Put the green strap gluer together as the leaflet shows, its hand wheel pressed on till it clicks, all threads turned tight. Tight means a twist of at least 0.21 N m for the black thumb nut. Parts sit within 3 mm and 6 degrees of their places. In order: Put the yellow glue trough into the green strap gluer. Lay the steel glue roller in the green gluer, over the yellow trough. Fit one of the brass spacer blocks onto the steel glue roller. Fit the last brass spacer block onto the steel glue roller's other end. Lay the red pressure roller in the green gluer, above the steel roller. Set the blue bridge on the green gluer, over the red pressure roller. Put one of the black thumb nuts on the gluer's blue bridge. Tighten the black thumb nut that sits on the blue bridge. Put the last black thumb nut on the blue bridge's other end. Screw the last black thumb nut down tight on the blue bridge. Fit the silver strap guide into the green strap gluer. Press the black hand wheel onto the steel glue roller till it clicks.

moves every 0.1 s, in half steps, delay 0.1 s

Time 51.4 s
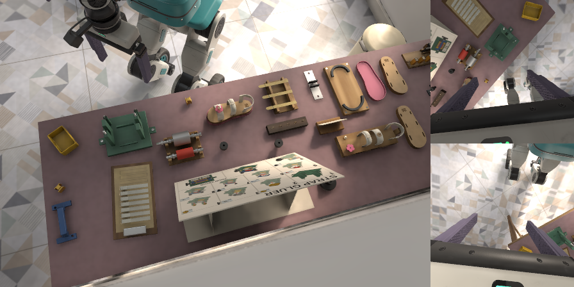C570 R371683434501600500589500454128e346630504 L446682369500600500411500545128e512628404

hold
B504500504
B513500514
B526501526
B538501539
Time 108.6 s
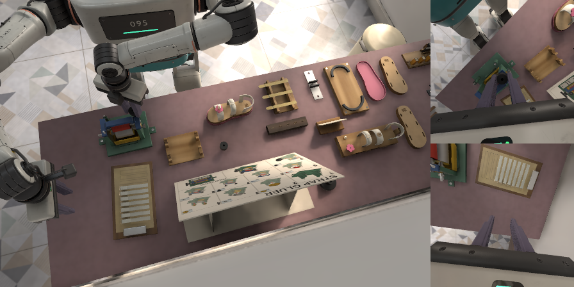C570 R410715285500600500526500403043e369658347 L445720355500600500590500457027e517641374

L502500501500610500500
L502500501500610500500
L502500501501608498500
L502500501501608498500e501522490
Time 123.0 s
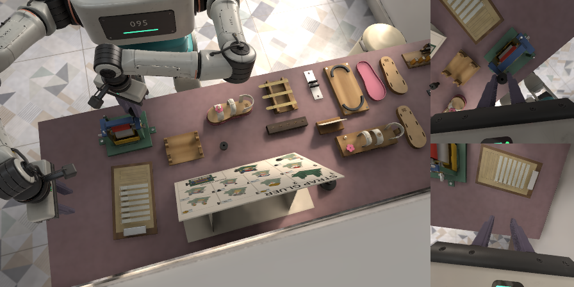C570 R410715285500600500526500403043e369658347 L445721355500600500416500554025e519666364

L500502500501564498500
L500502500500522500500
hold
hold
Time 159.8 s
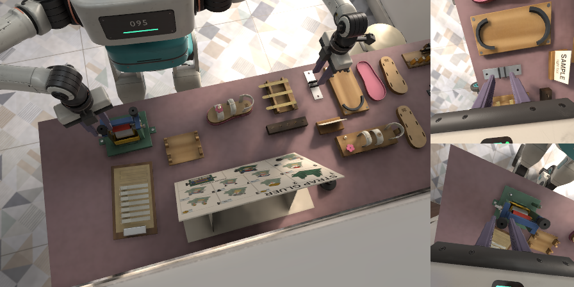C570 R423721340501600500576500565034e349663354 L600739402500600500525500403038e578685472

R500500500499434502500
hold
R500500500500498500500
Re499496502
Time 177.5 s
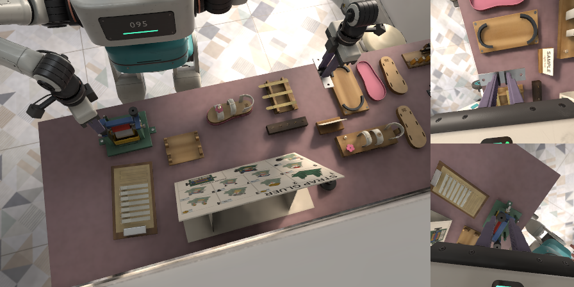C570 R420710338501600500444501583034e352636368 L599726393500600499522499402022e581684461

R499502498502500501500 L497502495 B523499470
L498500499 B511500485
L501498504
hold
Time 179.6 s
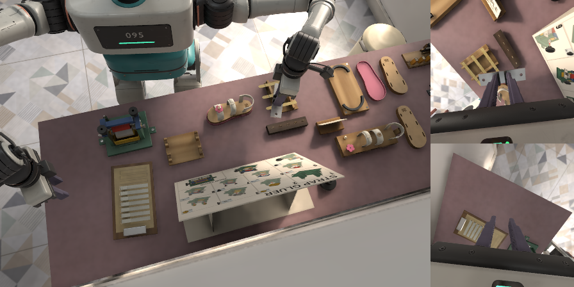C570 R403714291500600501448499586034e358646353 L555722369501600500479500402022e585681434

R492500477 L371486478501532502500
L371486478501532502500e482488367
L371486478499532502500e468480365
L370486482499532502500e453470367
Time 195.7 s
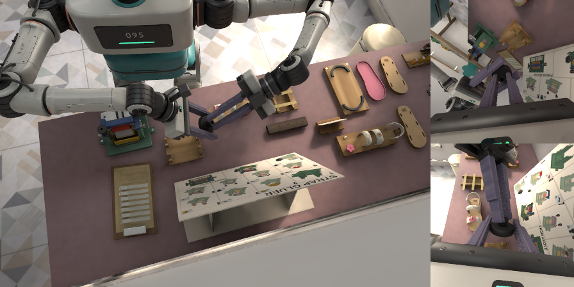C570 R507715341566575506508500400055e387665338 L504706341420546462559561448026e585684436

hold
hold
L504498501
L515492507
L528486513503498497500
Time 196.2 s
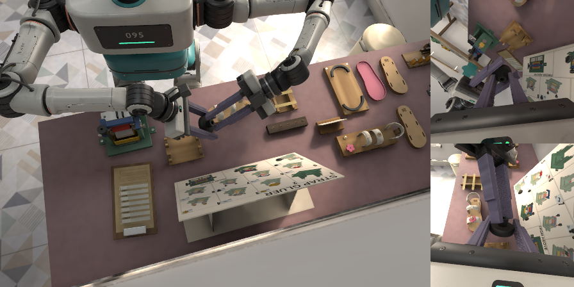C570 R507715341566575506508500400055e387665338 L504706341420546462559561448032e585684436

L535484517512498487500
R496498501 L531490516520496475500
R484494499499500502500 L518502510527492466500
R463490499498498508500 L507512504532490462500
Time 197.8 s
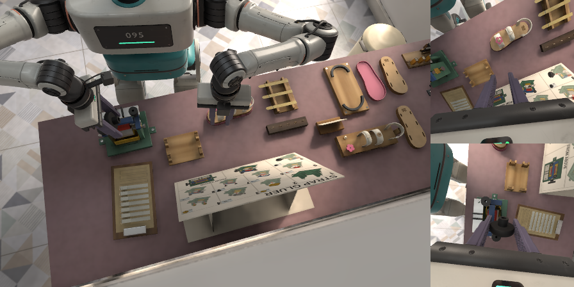C570 R429713340517598501522497403055e343656357 L511710344501600500600499499032e571665382

R394536499499496525500e455518530
R421564499499496518500
R452596498498496512500
R477610499500498506500
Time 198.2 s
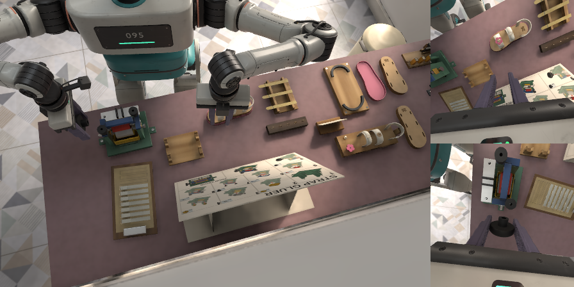C570 R408724340502600500526499403055e335663362 L511709344500600500600500499032e571665382

R492604500
R500586500e498530491
R502558501
R500530500
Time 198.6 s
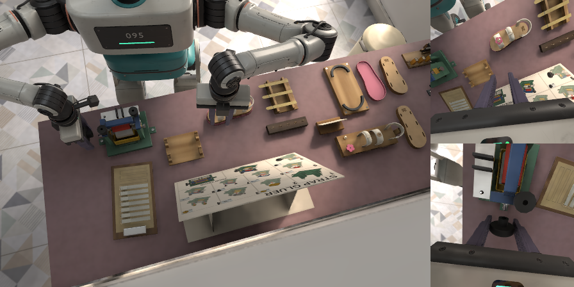C570 R406745340500600501527501404055e334670360 L511709344500600500600500499032e571665382

R500512500
hold
hold
hold
R502498501500502500500
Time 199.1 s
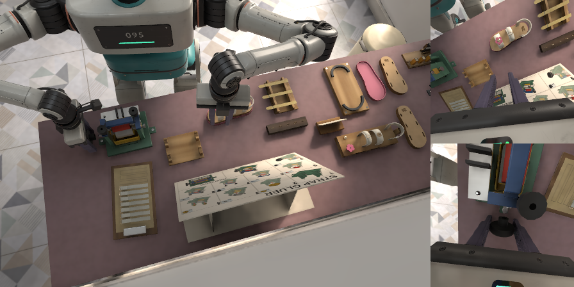C570 R406748340500600500526500404055e334671360 L511709344500600500600500499032e571665382

R506498502
R508498500
R510498501
R510500503
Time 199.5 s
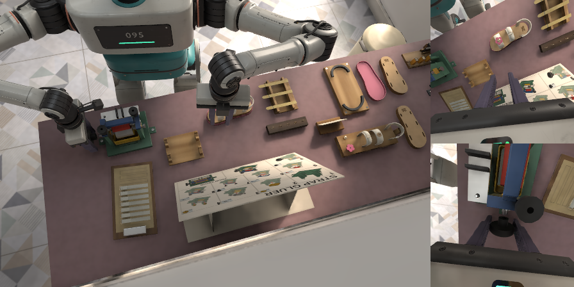C570 R408747340500600500526500403055e335671358 L511709344500600500600500499032e571665382

R510500503
R510500503
R510500503
R510498503
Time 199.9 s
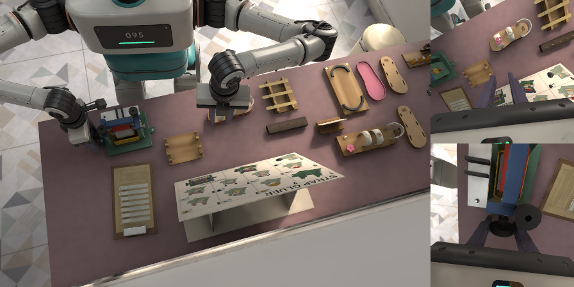C570 R409747341500600500526500403055e337670357 L511709344500600500600500499032e571665382

R511498503
R511498503
R511498503
R511498503
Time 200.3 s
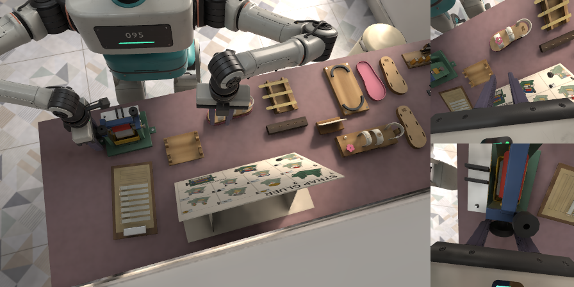C570 R412747341500600500526500403055e339670355 L511709344500600500600500499032e571665382

R512498502
R514498502
R517498505
R521498506
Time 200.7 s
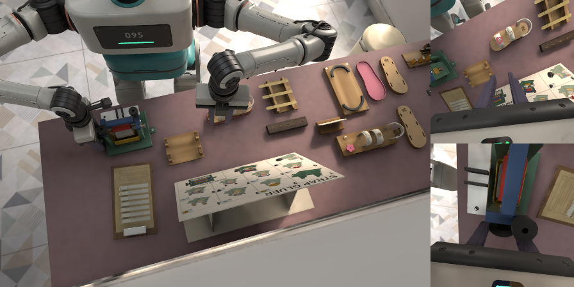C570 R412747342499600500525500403055e340670354 L510709344500600500600500499032e571665382

R524498505
R529498507
R502498501500500500500
hold
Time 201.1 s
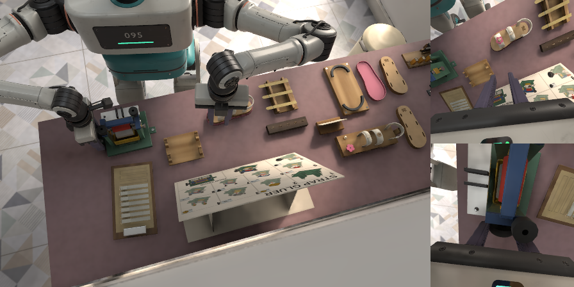C570 R412748342499600500526500403055e340670355 L510709344500600500600500499032e571665382

hold
hold
R504498501 L498500499
hold
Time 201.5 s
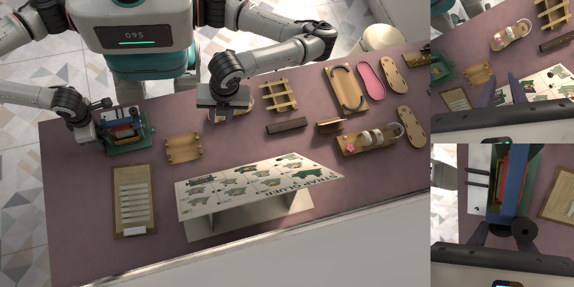C570 R412747342499600500526500403055e340670355 L511709344500600500600500499032e571665382

R502498501501502498500
R498498499
R495498496
hold
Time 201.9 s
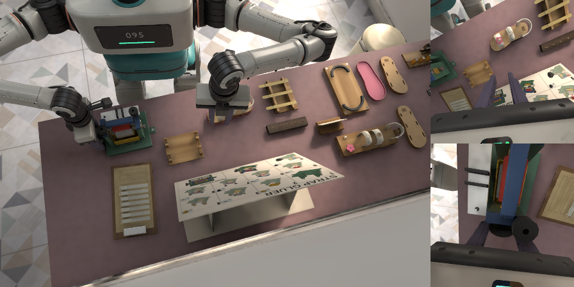C570 R412748342499600500526501403055e340670355 L511709344500600500600500499032e571665382

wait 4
R500500500500500500500
hold
hold
hold
R500500500500500500519
hold
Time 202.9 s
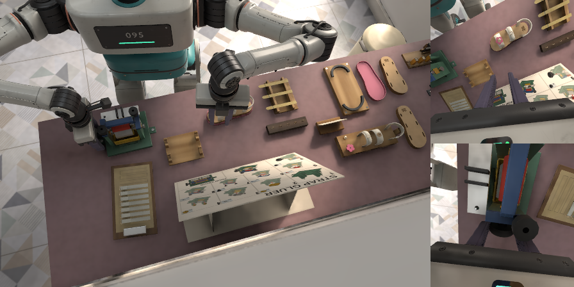C570 R412748341500600500526500403055e339671355 L510709344500600500600500499032e571665382

hold
hold
R500498500
R498486499500502500500
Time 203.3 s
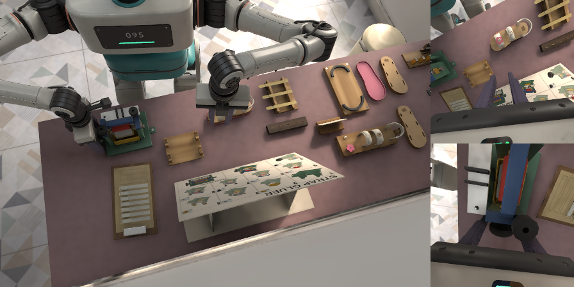C570 R412747341500600500526500403074e339670355 L510709344500600500600500499032e571665382

R496470499
R498442499
R496414499
R485394495
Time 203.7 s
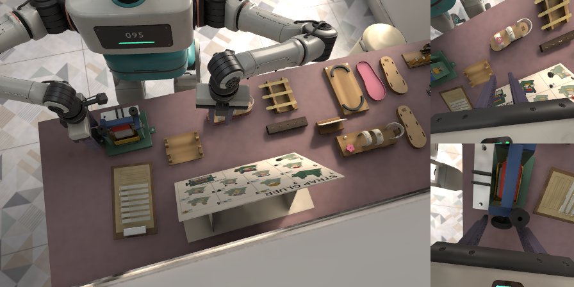C570 R411735341500600500525500403074e338666357 L511709344500600500600500499032e571665382

R471384493e482456532
R457394489500500500500
R452414487
R459442490
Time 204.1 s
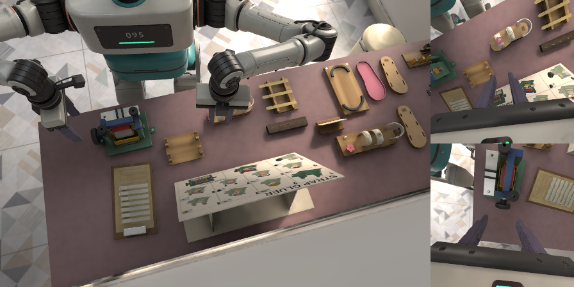C570 R404714339501600500525500403074e335659363 L511709344500600500600500499032e571665382

R475464494
R489484497
hold
hold
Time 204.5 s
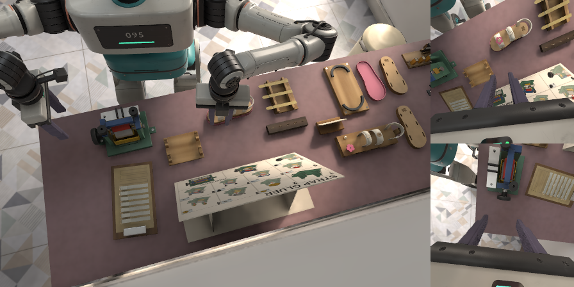C570 R400707338501600500525500403074e332658366 L511709344500600500600500499032e571665382

R500500500
hold
hold
hold
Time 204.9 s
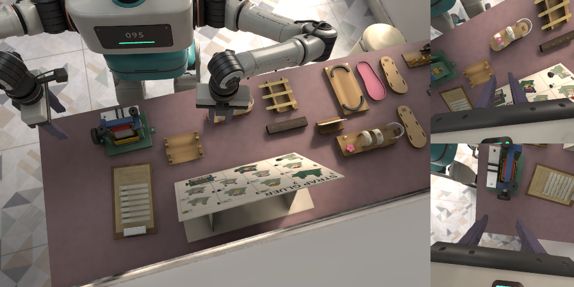C570 R400707338500600500525500403074e332658366 L511709344500600500600500499032e571665382

hold
hold
hold
hold
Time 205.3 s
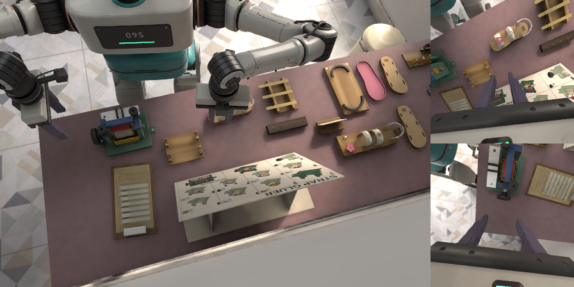C570 R400707338500600500525500403074e332658366 L511709344500600500600500499032e571665382

done
